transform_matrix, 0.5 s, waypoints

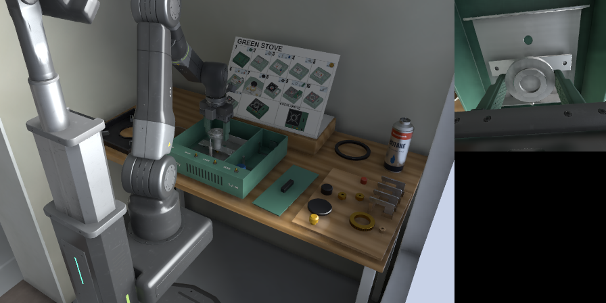R 451 43 89, -1 0 -100, -3 -100 0, 67. Base. Camera -581 -654 829, 71 45 -55, 53 -85 -1
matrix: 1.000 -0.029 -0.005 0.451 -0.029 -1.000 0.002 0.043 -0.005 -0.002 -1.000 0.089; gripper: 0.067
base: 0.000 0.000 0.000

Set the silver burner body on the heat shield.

matrix: 1.000 -0.029 -0.006 0.451 -0.029 -1.000 0.002 0.043 -0.006 -0.002 -1.000 0.079; gripper: 0.057
